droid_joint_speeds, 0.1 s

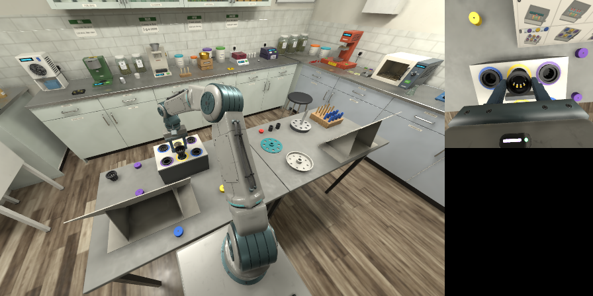R joints 12 42 33 85 -21 68 24, 602 85 1058, -14 0 -99, 1 100 0, 53. Torso joints 609. Base. Camera -3 116 1623, 64 -30 -71, -42 -91 0

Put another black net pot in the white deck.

[0.00, 0.04, -0.02, 0.04, -0.02, -0.07, 0.01, 0.57, -0.001, 0.000, 0.000, 0.00]
